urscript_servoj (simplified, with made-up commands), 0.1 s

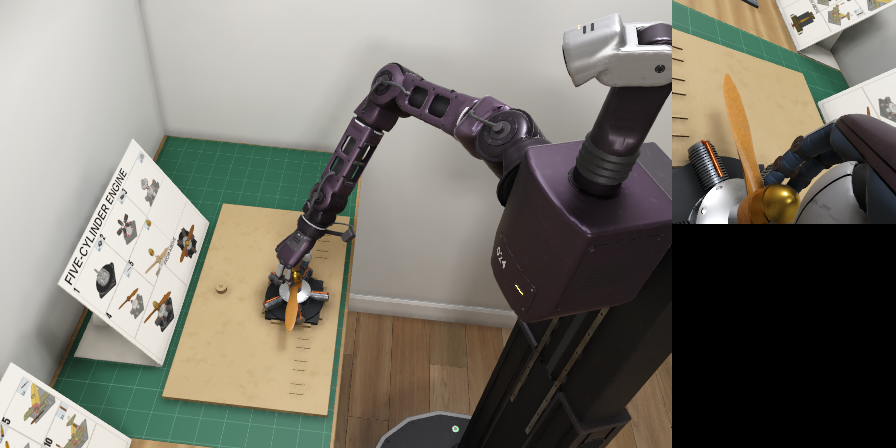R joints 50 73 -105 91 -15 -2 88, 379 -343 106, 0 0 -100, 90 44 0, 22, tips 10 21 104, 21 54 105, 4 56 105, -9 36 47, -19 35 43. Torso joints 870. Base. Camera 549 476 1179, -20 -65 -73, -97 24 5
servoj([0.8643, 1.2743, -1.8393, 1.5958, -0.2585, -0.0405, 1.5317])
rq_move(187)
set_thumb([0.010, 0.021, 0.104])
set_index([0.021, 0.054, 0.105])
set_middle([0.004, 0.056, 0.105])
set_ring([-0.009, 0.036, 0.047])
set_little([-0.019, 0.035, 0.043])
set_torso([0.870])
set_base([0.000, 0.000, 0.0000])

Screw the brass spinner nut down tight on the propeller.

servoj([0.8971, 1.2839, -1.8714, 1.6158, -0.2500, -0.0545, 1.5283])
rq_move(175)
set_thumb([0.010, 0.018, 0.104])
set_index([0.021, 0.057, 0.105])
set_middle([0.003, 0.059, 0.105])
set_little([-0.018, 0.035, 0.043])
set_base([0.000, 0.000, 0.0003])
